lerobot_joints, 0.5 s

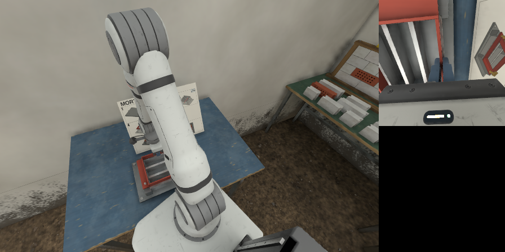R joints 7 29 138 0 14 -80, 403 -42 73, -1 0 -100, 96 -29 -1, 5. Torso joints 595. Base. Head -40 50. Camera -17 100 772, 49 -42 -76, -64 -77 0
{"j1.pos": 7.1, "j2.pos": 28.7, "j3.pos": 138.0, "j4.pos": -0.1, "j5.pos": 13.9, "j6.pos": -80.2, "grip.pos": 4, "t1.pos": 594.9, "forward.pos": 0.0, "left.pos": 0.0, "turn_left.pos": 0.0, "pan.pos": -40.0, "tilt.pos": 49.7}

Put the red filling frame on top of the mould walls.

{"j1.pos": 6.9, "j2.pos": 30.1, "j3.pos": 137.8, "j4.pos": 0.1, "j5.pos": 13.0, "j6.pos": -80.4, "grip.pos": 0, "t1.pos": 595.0, "forward.pos": 0.1, "left.pos": 0.0, "turn_left.pos": 0.0, "pan.pos": -39.9, "tilt.pos": 49.7}
